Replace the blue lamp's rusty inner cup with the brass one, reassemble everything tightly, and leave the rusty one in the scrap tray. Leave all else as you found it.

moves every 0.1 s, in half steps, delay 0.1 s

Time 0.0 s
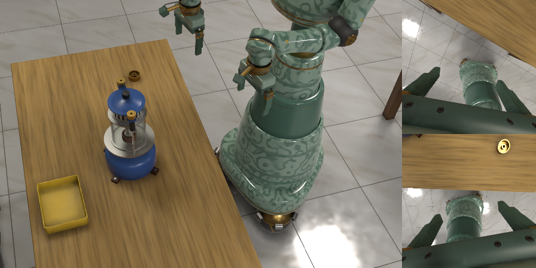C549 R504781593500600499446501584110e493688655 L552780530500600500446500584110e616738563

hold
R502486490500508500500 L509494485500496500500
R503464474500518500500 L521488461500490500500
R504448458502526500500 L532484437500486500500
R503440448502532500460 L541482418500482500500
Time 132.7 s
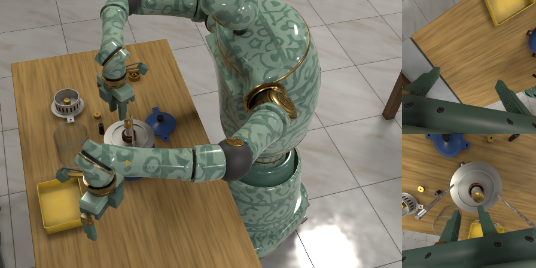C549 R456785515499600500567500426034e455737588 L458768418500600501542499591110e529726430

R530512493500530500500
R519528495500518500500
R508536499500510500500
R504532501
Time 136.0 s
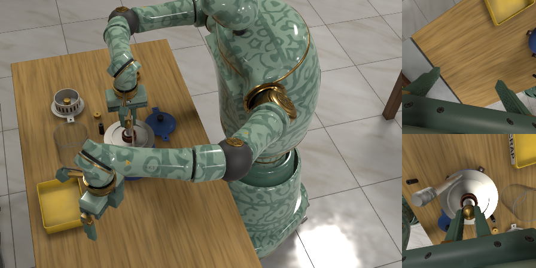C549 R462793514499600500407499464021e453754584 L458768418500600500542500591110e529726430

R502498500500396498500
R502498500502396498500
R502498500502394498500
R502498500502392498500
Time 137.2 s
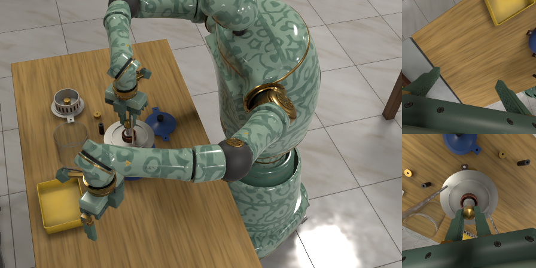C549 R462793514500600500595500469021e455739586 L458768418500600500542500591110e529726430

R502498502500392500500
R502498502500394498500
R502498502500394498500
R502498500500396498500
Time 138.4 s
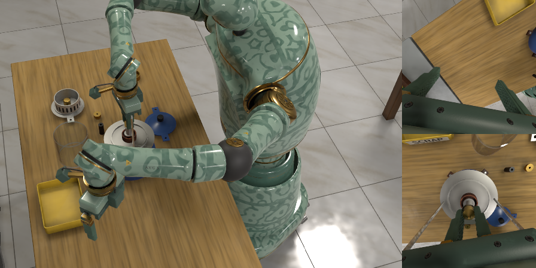C549 R462793514500600500446500584021e457731586 L458768418500600500542500591110e529726430

hold
R502498502500498500500
hold
hold
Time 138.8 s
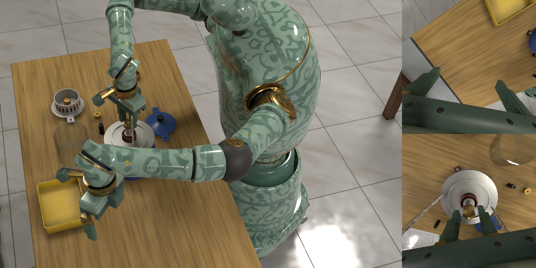C549 R462793514500600500425500566034e458730586 L458768418500600501542499591110e529726430

R502498500502544500500e498508500
R502500500502590500500
R502500500500604502500
R500500500500606502500
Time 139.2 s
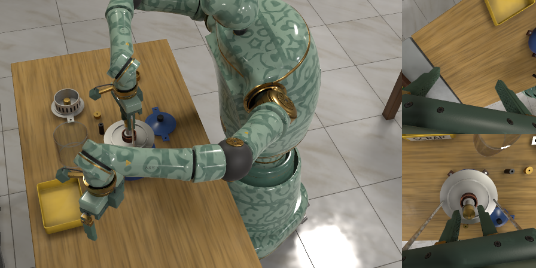C549 R462793514500600500460500592034e457731586 L458768418500600501542499591110e529726430

R500498500500604500500
R502498500500606500500
R502498500500606500500
R500500502500606502500
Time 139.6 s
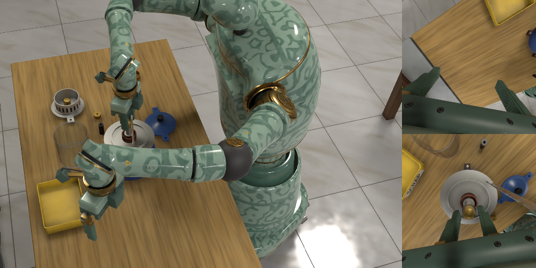C549 R462793514500600500539500592034e457733586 L458768418500600501542499591110e529726430

R500500502500604502500e494518501
R502498500500604500500
R502498500500604500500
R502500500500604502500
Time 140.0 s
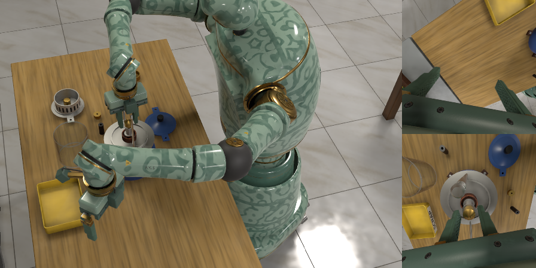C549 R462793514500600500594500535034e456736586 L458768418500600501542499591110e529726430

R502500500500604500500
R502498500500606500500
R502498500502606500500
R502500500502604502500
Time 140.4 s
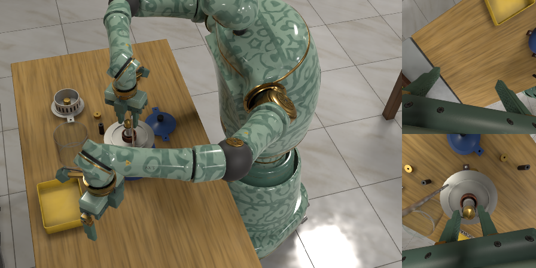C549 R462793514500600500590500457034e455739586 L458768418500600501542499591110e529726430

R500500500500604502500e496520499
R500500502500604500500
R502500502500602500500
R502500500500602502500
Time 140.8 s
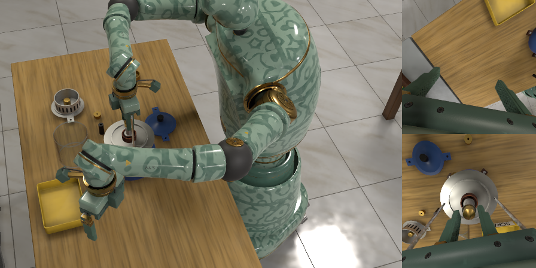C549 R462793514500600500531500405034e454742586 L458768418500600501542499591110e529726430

R502498500502604502500e497526495
R502498500502604500500
R502500500500604500500
R502498500500606500500
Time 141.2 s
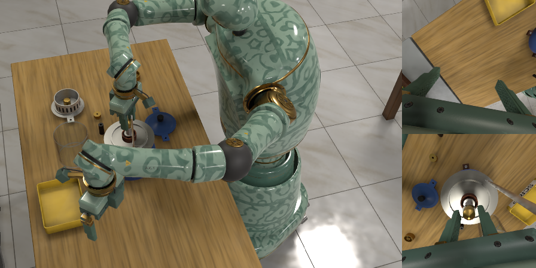C549 R462793514500600500453500412034e453748585 L458768418500600500542500591110e529726430

R502498502500606502500
R500500500502604502500
R500500500500602500500
R502500500500596500500
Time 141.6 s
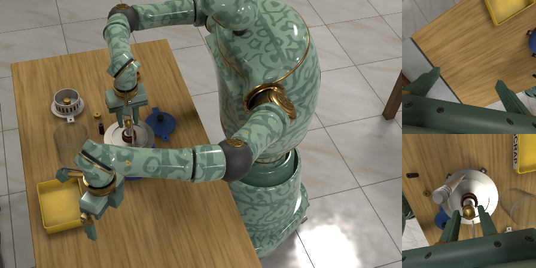C549 R462793514500600500404500473034e453752584 L458768418500600501542499591110e529726430

R502500502500560500500
hold
R500498500500502500500
R502498500500500500466
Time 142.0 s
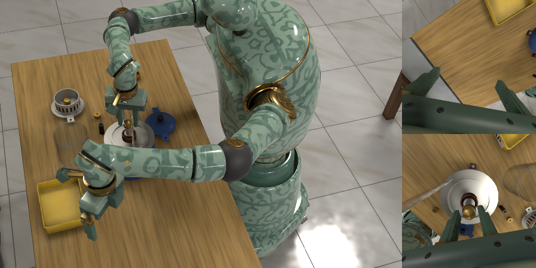C549 R462793514500600500400500510034e453755584 L458768418500600501542499591110e529726430

hold
hold
hold
R502498500500492500500
R502498500500454500500
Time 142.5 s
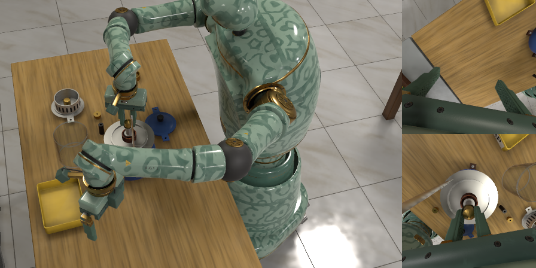C549 R462793514500600500400500510021e453755584 L458768418500600501542499591110e529726430

R502498500500414500500
R502498500500396500500
R502498500500394500500e501482504
R502498500500394498500
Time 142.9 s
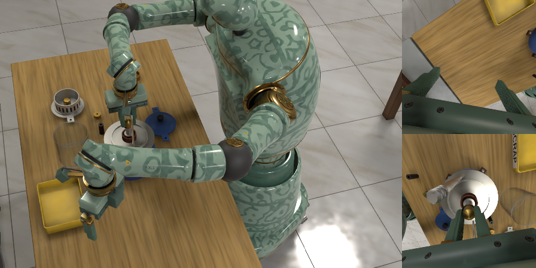C549 R462793514500600500410500456021e453751585 L458768418500600500542500591110e529726430

R502498500500394498500
R502498500500394498500
R502498500500394498500
R502498500500394498500
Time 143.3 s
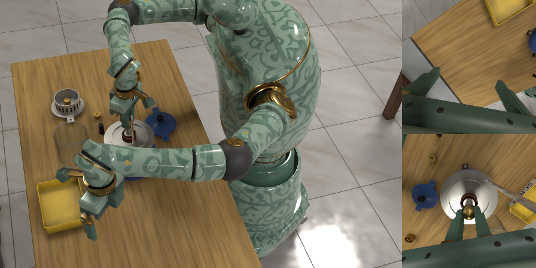C549 R462793514499600500471500404021e454746586 L458768418500600501542499591110e529726430

R502498500500392498500
R502498500500396498500
R502498500500394498500
R502498500500392500500e502488500
